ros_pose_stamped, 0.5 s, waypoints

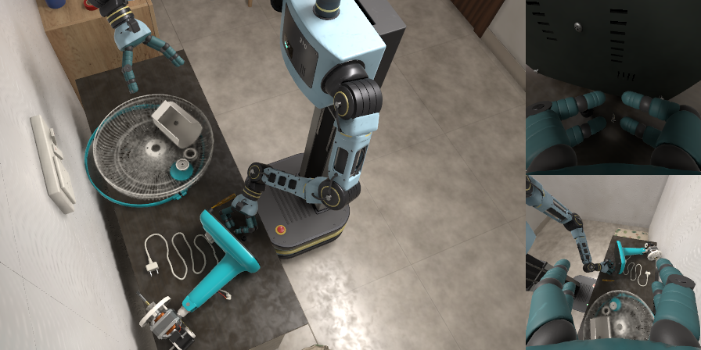R 506 -12 1330, -24 74 -63, 96 26 -5, 112, tips 19 -66 131, 19 66 131, -19 66 131, -19 -66 131. L 409 240 772, 63 47 -61, 60 -80 0, 17, tips 19 17 109, 19 -17 109, -19 -17 109, -19 17 109. Camera 596 772 2234, -22 -42 -88, -92 39 4
right_pose: {position: {x: 0.5057, y: -0.0121, z: 1.3296}, orientation: {x: -0.556, y: -0.711, z: -0.243, w: 0.356}}
right_gripper: {position: 0.1117}
right_thumb: {thumb_x: 0.0186, thumb_y: -0.0658, thumb_z: 0.1312}
right_index: {index_x: 0.0186, index_y: 0.0657, index_z: 0.1312}
right_middle: {middle_x: -0.0186, middle_y: 0.0657, middle_z: 0.1312}
right_ring: {ring_x: -0.0186, ring_y: -0.0657, ring_z: 0.1312}
left_pose: {position: {x: 0.4094, y: 0.2401, z: 0.7720}, orientation: {x: -0.853, y: -0.281, z: -0.418, w: 0.139}}
left_gripper: {position: 0.0172}
left_thumb: {thumb_x: 0.0186, thumb_y: 0.0168, thumb_z: 0.1092}
left_index: {index_x: 0.0186, index_y: -0.0165, index_z: 0.1091}
left_middle: {middle_x: -0.0186, middle_y: -0.0165, middle_z: 0.1091}
left_ring: {ring_x: -0.0186, ring_y: 0.0166, ring_z: 0.1091}

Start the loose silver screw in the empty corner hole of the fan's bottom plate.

right_pose: {position: {x: 0.5054, y: -0.0122, z: 1.3297}, orientation: {x: -0.555, y: -0.711, z: -0.244, w: 0.355}}
left_pose: {position: {x: 0.4101, y: 0.2403, z: 0.7615}, orientation: {x: -0.853, y: -0.281, z: -0.418, w: 0.138}}
left_gripper: {position: 0.0168}
left_thumb: {thumb_x: 0.0186, thumb_y: 0.0169, thumb_z: 0.1093}
left_index: {index_x: 0.0186, index_y: -0.0165, index_z: 0.1092}
left_middle: {middle_x: -0.0186, middle_y: -0.0166, middle_z: 0.1092}
left_ring: {ring_x: -0.0186, ring_y: 0.0165, ring_z: 0.1092}
